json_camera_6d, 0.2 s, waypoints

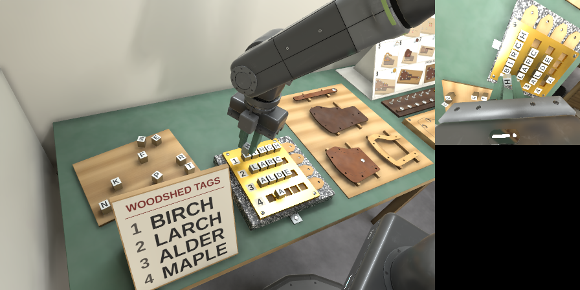R 69 1 638, -11 67 73, 80 50 -34, 17. Base. Camera 554, 10 -67 -74
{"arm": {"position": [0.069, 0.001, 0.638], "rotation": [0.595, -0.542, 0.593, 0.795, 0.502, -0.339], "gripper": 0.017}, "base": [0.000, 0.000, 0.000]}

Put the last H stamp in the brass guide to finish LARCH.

{"arm": {"position": [0.132, 0.003, 0.650], "rotation": [0.815, -0.363, 0.452, 0.570, 0.645, -0.510], "gripper": 0.000}, "base": [0.000, 0.000, 0.000]}
